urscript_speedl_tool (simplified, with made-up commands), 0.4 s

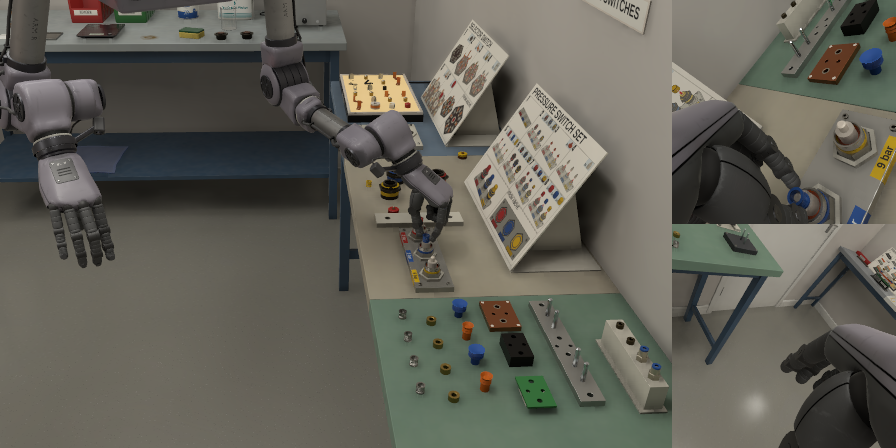R -382 568 962, 0 100 0, 56 0 -83, 96, tips 15 -12 123, 26 105 124, 5 106 125, -16 106 122, -40 102 103. L 199 715 1252, 0 100 0, -90 0 44, 6, tips 15 -31 126, 22 -60 127, 5 -43 67, -12 -42 60, -27 -39 54. Base. Camera 781, 1 49 87, 100 -1 0

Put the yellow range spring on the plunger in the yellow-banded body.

right: speedl(in_tool([0.000, 0.000, 0.000, 0.00, 0.00, 0.00]), a=5)
right: rq_move(0)
right: set_thumb([0.000, 0.000, 0.000])
right: set_index([0.000, 0.000, 0.000])
right: set_middle([0.000, 0.000, 0.000])
right: set_ring([0.000, 0.000, 0.000])
right: set_little([0.000, 0.000, 0.000])
left: speedl(in_tool([-0.096, 0.086, -0.052, 0.00, 0.00, -0.24]), a=5)
left: rq_move(204)
left: set_thumb([0.000, 0.016, -0.002])
left: set_index([0.003, -0.019, -0.003])
left: set_middle([0.000, 0.000, 0.015])
left: set_ring([0.000, 0.003, 0.013])
left: set_little([-0.001, 0.003, 0.010])
set_base([0.000, 0.000, 0.000])
